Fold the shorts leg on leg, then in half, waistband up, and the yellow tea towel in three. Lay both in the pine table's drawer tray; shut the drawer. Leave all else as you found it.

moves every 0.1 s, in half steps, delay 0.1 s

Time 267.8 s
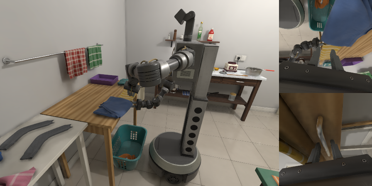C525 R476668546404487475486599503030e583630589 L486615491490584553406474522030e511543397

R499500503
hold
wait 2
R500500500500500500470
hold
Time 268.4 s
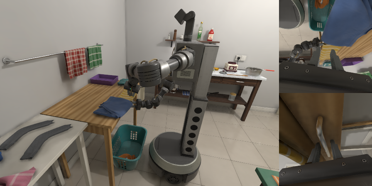C525 R476668546404487475486599503030e582630589 L486615491490584553406474522030e511543397

hold
hold
hold
hold
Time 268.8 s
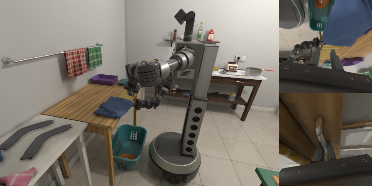C525 R476668546404488475486599503010e582630589 L486615491490584553406474522030e511543397

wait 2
R508498497
R513498495
R521498495
R525498493
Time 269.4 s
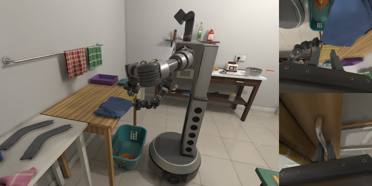C525 R476668546404488475486599503010e582630589 L485615491490584553406475522030e511543397

R525498493
hold
hold
L503498501
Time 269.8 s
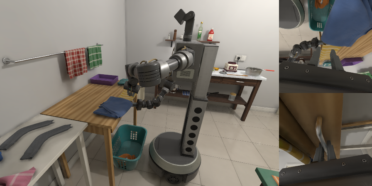C525 R478668546404488475486599503010e584630589 L486615491490584553406474522030e511543397

hold
R518498496
R529498492
R547498488
R562498485
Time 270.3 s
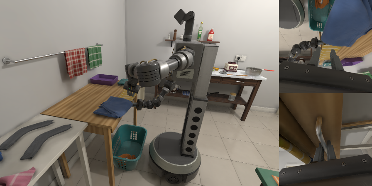C525 R479668546404488475486599503010e585630589 L485615491490584553406475522030e511543397

R572498482
R576498480
R574498481
R574498481
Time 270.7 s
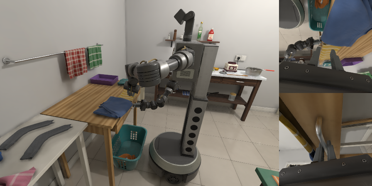C525 R490668543404488475487599503010e594632591 L486615491490584553406474522030e511543397

R574498481
R576498480
R576498480
R576498482
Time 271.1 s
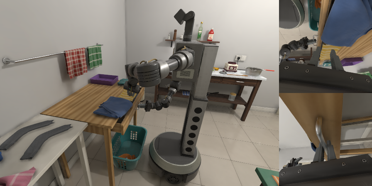C525 R501668540404488475487599503010e603632591 L486615491490584553406474522030e511543397

R574498483
R576498482
R576498482
R576498482
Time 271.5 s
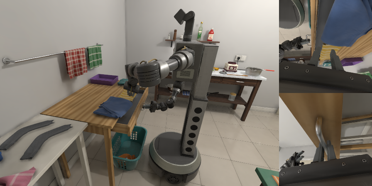C525 R514668537404488475487599503010e612631591 L486615491490584553406474522030e511543397

R571498484
R559498486
R541498490
R528498495
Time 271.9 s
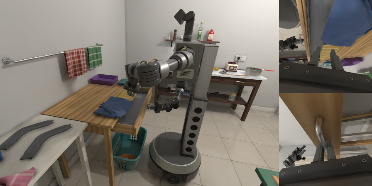C525 R525668534404488475486599503010e619630590 L486615491490584553406474522030e511543397

hold
hold
hold
R512498498500500500504
hold
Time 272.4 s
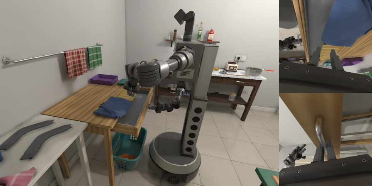C525 R526668534404488475486599503010e620630590 L486615491490584553406474522030e511543397

hold
hold
hold
B496500500
B483500500
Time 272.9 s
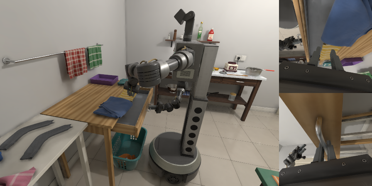C525 R526668534404488475486599503010e620630590 L486615491490584553406474522030e511543397

B467500501
B456500501
B452500501
B457500500
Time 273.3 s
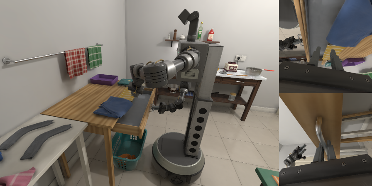C525 R537668531404488475487599503010e631630587 L497615489490584553406475522030e523543394

B469500500
B487500500
hold
hold
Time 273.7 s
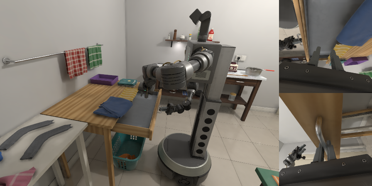C525 R552668528404488475486599503010e645630584 L511614485489584553406474522030e536543391

hold
hold
R512498498
R521498495
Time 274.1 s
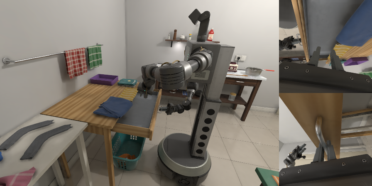C525 R552668528404488475487599503010e645630584 L510615486490584553406474522030e536543391

R532498493
R539498491
R541498490
R539498491
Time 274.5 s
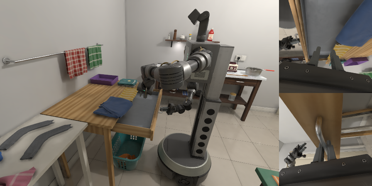C525 R554668527404488475486599503010e647630584 L510615486490584553406475522030e535543391

R530498494
hold
hold
hold
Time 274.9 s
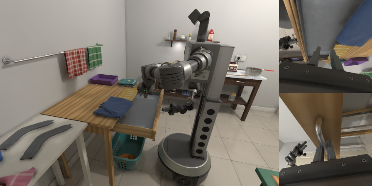C525 R558668526404488475486599503010e649629583 L510615486490584553406474522030e536543391

hold
Re521494493
R516498497
R523498494e530492490
R532498493e531490492
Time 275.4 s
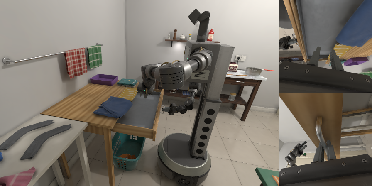C525 R558668526404488475486599503010e650628582 L510615486490584553406474522030e536542391

R537498491e531490492
R537498491
R537498491
R535498492
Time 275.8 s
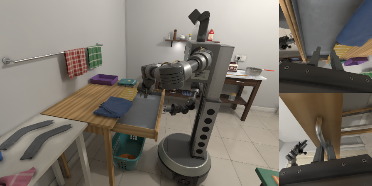C525 R562668525404488475486599503010e655627581 L510615486490584553406474522030e536542391

R530498494
hold
hold
hold
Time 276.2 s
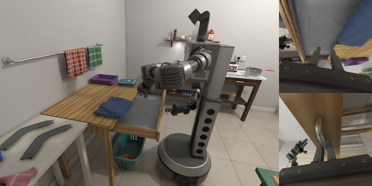C525 R565668525404488475486599503010e656627581 L510615486490584553406474522030e536542391

R508498499500500500534
R504498501
R503498501
hold
R500502500
hold
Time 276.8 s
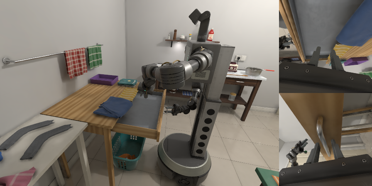C525 R565668525404487475486599503034e657626581 L511614486490584553406474522030e536542391

hold
hold
hold
R506500504500492500500 L500500500500500500540
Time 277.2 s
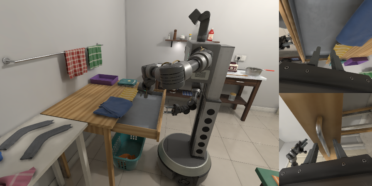C525 R565668525404488475486599503044e656627580 L510615486490584553406474522030e536542391

R514500510501484497500 L500500500500500500540
R523502518502476495500 L500500500500500500540
R533500522502470493500 L500500500500500500540
R544500529501468489500
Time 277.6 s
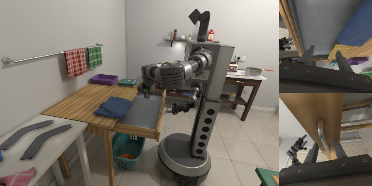C525 R567668526406489466488599503044e657627589 L510615486490584553406474522064e536543391

R550498534499468485500 L497502499
R545494533495472480500 L497504497501500502500
R532488531493478475500 L497504497499500504500
R519474525492486471500 L496504495500500506500
